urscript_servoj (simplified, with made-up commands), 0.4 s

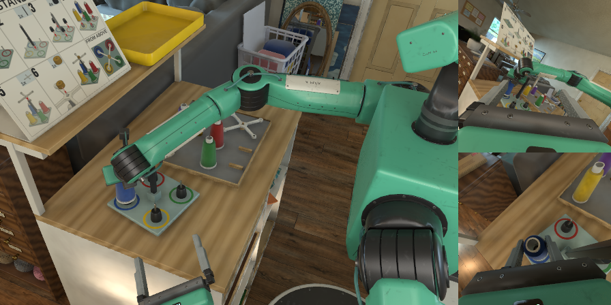R joints 90 -8 -108 56 -119 87 111, 753 44 112, 49 -43 -76, -67 -75 -1, 44. L joints -27 55 18 128 -25 29 -71, 464 305 249, 62 -76 20, -77 -53 36, 110. Torso joints 592. Base. Camera 243 677 865, 23 -73 -64, -93 -35 7
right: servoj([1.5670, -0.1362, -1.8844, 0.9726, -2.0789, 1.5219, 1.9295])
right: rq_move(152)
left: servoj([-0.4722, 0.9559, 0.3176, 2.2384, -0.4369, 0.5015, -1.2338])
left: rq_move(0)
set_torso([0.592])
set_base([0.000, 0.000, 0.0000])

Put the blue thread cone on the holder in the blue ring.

right: servoj([1.5414, -0.1403, -1.8974, 0.9613, -2.0927, 1.5028, 1.9399])
right: rq_move(166)
set_base([0.000, 0.000, 0.0005])
